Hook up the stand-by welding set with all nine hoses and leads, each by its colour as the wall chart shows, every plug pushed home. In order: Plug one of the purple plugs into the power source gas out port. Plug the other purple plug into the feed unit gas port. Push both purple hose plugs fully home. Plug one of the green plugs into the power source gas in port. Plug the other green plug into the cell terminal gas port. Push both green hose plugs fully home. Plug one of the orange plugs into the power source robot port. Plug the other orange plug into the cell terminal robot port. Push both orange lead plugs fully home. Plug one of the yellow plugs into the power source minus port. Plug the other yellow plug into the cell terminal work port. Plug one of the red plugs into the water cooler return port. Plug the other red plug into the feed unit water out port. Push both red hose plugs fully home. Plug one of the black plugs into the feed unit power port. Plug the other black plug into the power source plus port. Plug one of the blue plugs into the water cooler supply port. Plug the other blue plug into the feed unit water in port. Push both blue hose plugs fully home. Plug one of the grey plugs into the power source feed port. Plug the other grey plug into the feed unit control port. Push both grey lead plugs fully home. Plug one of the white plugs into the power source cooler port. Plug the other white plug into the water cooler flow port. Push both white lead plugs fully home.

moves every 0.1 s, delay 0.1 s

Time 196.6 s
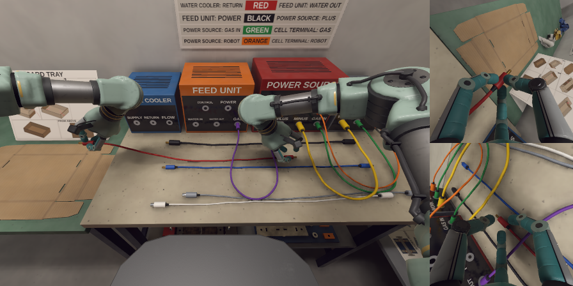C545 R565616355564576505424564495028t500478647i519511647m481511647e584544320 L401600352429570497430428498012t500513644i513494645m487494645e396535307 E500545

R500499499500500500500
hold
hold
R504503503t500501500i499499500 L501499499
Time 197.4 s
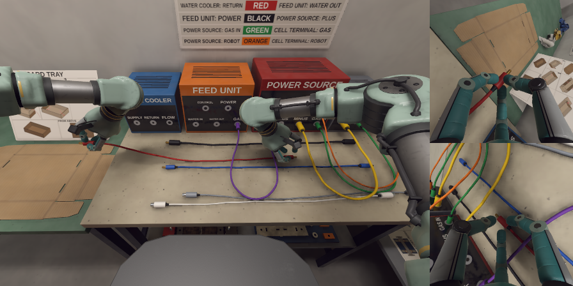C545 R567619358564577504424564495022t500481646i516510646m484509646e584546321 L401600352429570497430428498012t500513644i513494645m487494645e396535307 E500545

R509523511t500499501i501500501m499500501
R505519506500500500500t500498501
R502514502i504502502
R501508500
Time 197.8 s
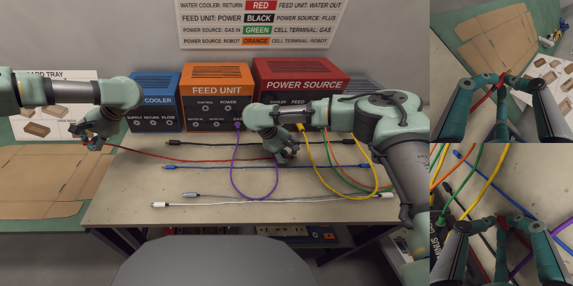C545 R569626362564576503424565496021t500481646i516509647m484509646e584553321 L401600352429570497430428498012t500513644i513494645m487494645e396535307 E500545

Rt500504500i496498500m504498500
R501502499t500505500m505498500
R501502499
Rt500505500i500501500m500501500
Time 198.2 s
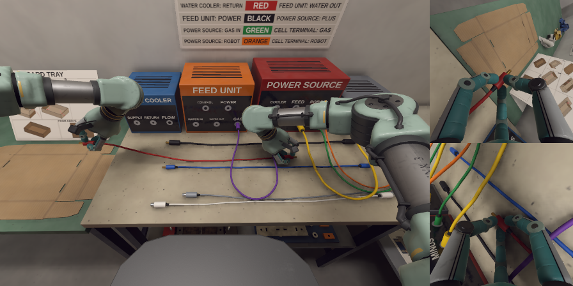C545 R569628362564576504424564496015t500484646i514506647m486506647e584555321 L401600352429570497430428498012t500513644i513494645m487494645e396535307 E500545

Rt500503500i498501500m502501500 L501498499m511502495
Rt500503499i494499498m506499498
Rt500506497i489496496m511496496
Rt500508496i486495494m513494494
Rt500508496i487495494
R501497498500500499500
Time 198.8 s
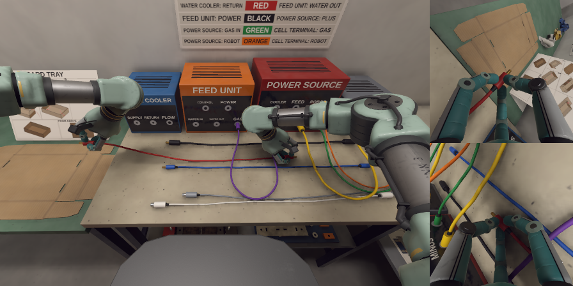C545 R569628362564576504424565496011t500487646i513505646m487505646e584556321 L401600352429570497430428498012t500513644i513494645m487494645e396535307 E500545

R500494498500500497500m513495494
R499491498500500495500
R498489499501500494500
R497486499501500493500
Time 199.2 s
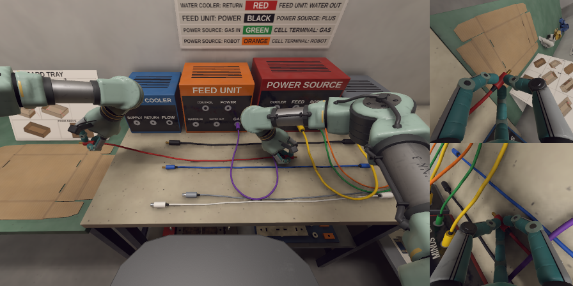C545 R569627362566575504425566495009t500491645i513505646m487504647e582555321 L401600352429570497430428498012t500513644i513494645m487494645e396535307 E500545

R497486499501500494500
R498489499500500495500
hold
hold
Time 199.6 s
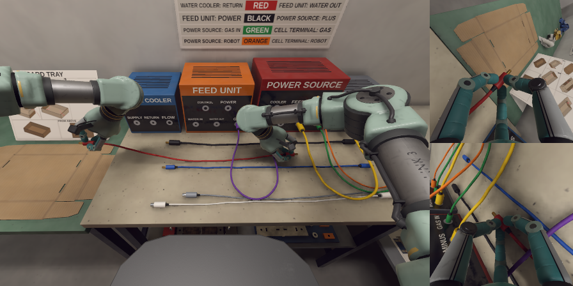C545 R568624362571570504430571496009t500491645i513505646m487504647e579552322 L401600352429570497430428498012t500513644i513494645m487494645e396535307 E500545

hold
hold
hold
Ri487495494
hold
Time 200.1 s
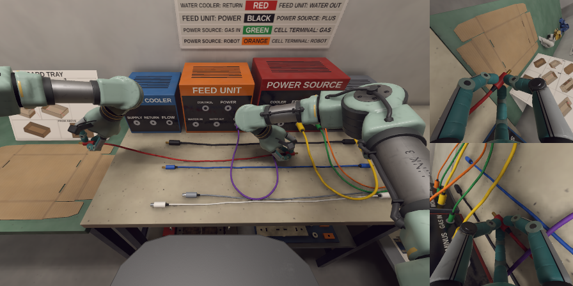C545 R568623362572569504431572496009t500491645i513505646m487504647e578551323 L401600352429570497430428498012t500513644i513494645m487494645e396535307 E500545

hold
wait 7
R500494498501499497500 L501498499500501502500
R499489497501498493500 L502498498500502503500
R498484493501496490500 L503497496501504505500
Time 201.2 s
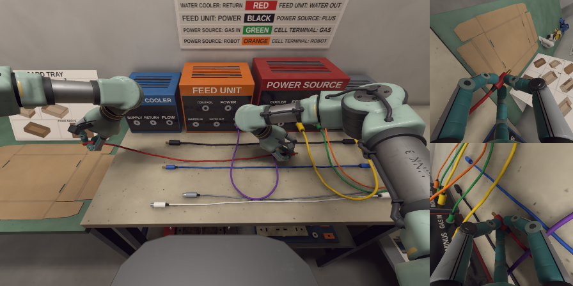C545 R568623362572569504431572496008t500491645i513505647m487504647e578551323 L401600352428570497430428498012t500513644i513494645m487494645e396535307 E500545

R498482488501495488500 L503497492501505506500
R497479480501494488500 L503495486500506506500
R498479470501494489500e488476500 L503493479500506506500
R498479459501494490500e489474499 L503491471500506505500
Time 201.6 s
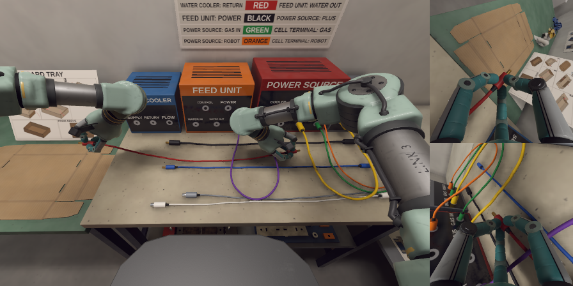C545 R568618360579561508440579493008t500491645i513505647m487504647e574546323 L402600351425566501434425501012t500513644i513494645m487494645e397533307 E500545

R499481449501495492500 L503490464500506504500
R499483438501495495500 L503488458500506502500
R500484432500495497500 L503487454500505501500
R500482431500495500500e493469494 L503487454500505500500e491481485
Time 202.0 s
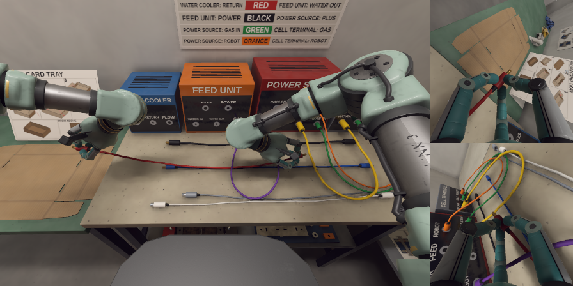C545 R567612346583553515448585491008t500491644i513505647m487504647e570536323 L403597342422562506438422505012t500513644i513494645m487494645e395528305 E500545

R500478437499495501500 L503488457500505500500e491484486
R499472448499495503500i487495493 L503489464499505499500
R498467461498495504500 L504491473499506498500
R494462475498493505500 L506491485499508498500
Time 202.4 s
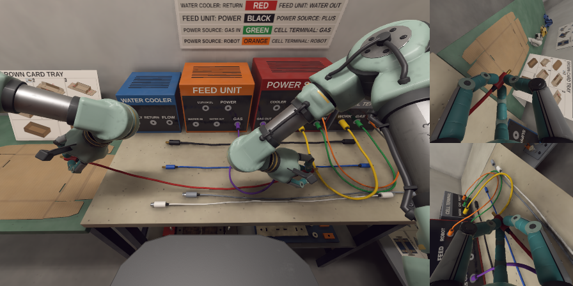C545 R567605326582554520448584487008t500491644i513505647m487504647e568523320 L404593328423562512438422509012t500513645i513494645m487494645e392521299 E500545

R490460488497491505500 L508490495499511497500
R485459500497487506500e514470484 L510489505498514497500
R480459509497484506500e516476485 L512488513498517497500
R475463514497481506500 L515486520498520497500
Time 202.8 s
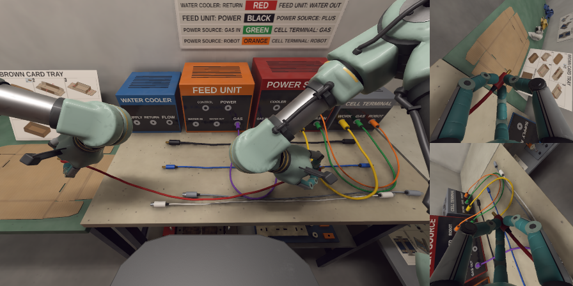C545 R563594323576559527445581479008t500491644i513505647m487504647e572512315 L406591327427565520437424517012t500513645i513494645m487494645e389521297 E500545

R470468516497479505500 L517485523499522497500
R467473515497477504500 L518482525499524498500
R465475514497475504500 L518481525499525498500e484524495
R464476513497475504500 L519481525499526498500e482528495
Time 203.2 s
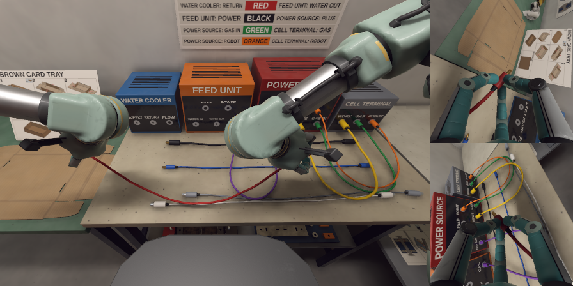C545 R555585327567564539446577466008t500491644i513505647m487504647e574509312 L410587334434567532440426531012t500513645i513494645m487494645e386524295 E500545

R463477512497474504500e506501499 L519481524499527498500
R463479513498475504500 L519481523499527498500
R462480514498475504500 L520481521499527498500
R461483516498475503500 L520483520500527498500
